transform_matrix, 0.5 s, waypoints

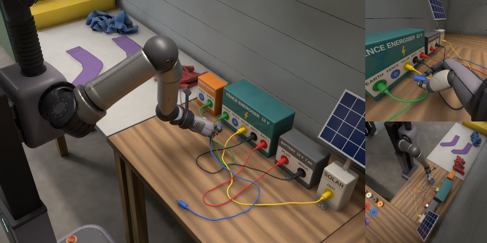R 521 -253 79, 74 8 -66, 12 -99 1, 3, tips 12 29 105, 13 52 106, 6 38 53, -9 36 47. Base. Camera -262 -984 974, 51 59 -63, 76 -65 0
matrix: 0.658 0.118 0.743 0.521 0.086 -0.993 0.081 -0.253 0.748 0.011 -0.664 0.079; gripper: 0.003; thumb: 0.012 0.029 0.105; index: 0.013 0.052 0.106; middle: 0.006 0.038 0.053; ring: -0.009 0.036 0.047
base: 0.000 0.000 0.000

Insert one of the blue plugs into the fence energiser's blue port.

matrix: 0.669 -0.080 0.739 0.575 -0.056 -0.997 -0.057 -0.243 0.741 -0.003 -0.671 0.052; gripper: 0.000; thumb: 0.014 0.041 0.101; index: 0.015 0.038 0.101; middle: 0.006 0.037 0.053; ring: -0.008 0.036 0.047
